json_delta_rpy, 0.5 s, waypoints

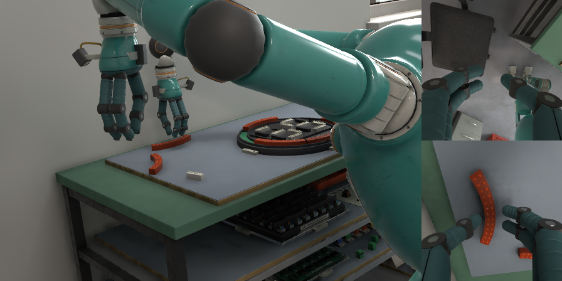R 667 -271 59, -5 5 -100, -85 52 6, 28, tips 0 -23 146, 12 22 147, -12 22 147. L 450 345 239, 1 5 -100, 0 -100 -5, 24, tips 0 21 145, 12 -20 146, -12 -20 146. Base. Camera -9 1137 463, 36 -89 -27, -93 -35 -9

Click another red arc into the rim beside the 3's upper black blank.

{"right": {"position": {"x": 3.7, "y": 1.1, "z": -24.5}, "rotation": {"roll": 0.0, "pitch": 0.2, "yaw": 0.8}, "thumb": {"thumb_x": 0.0, "thumb_y": -0.1, "thumb_z": 0.0}, "index": {"index_x": 0.0, "index_y": -0.3, "index_z": -0.1}, "middle": {"middle_x": 0.0, "middle_y": 0.0, "middle_z": -0.2}}, "left": {"position": {"x": -0.2, "y": 0.1, "z": -0.2}, "thumb": {"thumb_x": 0.0, "thumb_y": -0.1, "thumb_z": 0.0}, "index": {"index_x": 0.0, "index_y": -0.2, "index_z": 0.0}, "middle": {"middle_x": 0.0, "middle_y": -0.2, "middle_z": 0.0}}}
